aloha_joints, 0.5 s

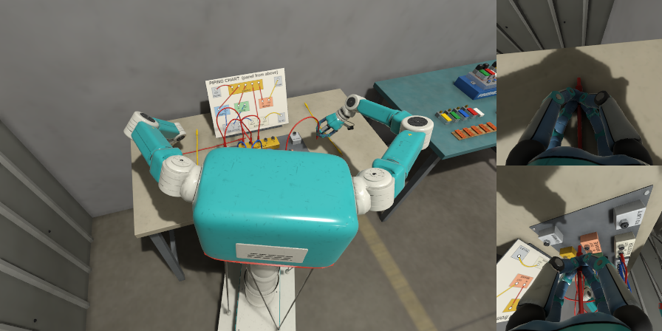R joints 74 57 -84 77 124 -59 -115, 533 -227 153, -1 52 -85, -71 59 37, 3, tips 0 -3 121, 6 0 123, 0 13 121, -12 0 120. L joints 68 56 -113 68 70 -75 -80, 431 585 16, -18 68 -71, 56 66 50, 1, tips 0 2 120, 6 0 122, 0 -12 120, -12 0 120. Torso joints 552. Base. Camera -406 44 1075, 61 4 -79, 8 -100 1
[1.179, 0.982, -1.970, 1.194, 1.216, -1.301, -1.392, 0.01, 0.000, 0.002, 0.120, 0.006, 0.000, 0.122, 0.000, -0.012, 0.120, -0.012, 0.000, 0.120, 1.295, 0.991, -1.471, 1.336, 2.167, -1.021, -2.003, 0.02, 0.000, -0.003, 0.121, 0.006, 0.000, 0.123, 0.000, 0.013, 0.121, -0.012, 0.000, 0.120, 0.552, 0.000, 0.000, 0.000]

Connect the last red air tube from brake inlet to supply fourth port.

[1.175, 0.979, -1.969, 1.187, 1.218, -1.294, -1.395, 0.00, 0.000, -0.020, 0.102, -0.029, 0.000, 0.088, 0.000, 0.019, 0.094, 0.019, 0.000, 0.094, 1.314, 0.786, -1.465, 1.263, 2.181, -0.830, -1.799, 0.00, 0.000, 0.014, 0.109, -0.021, 0.000, 0.101, 0.000, -0.010, 0.106, 0.010, 0.000, 0.105, 0.553, 0.000, 0.000, 0.000]
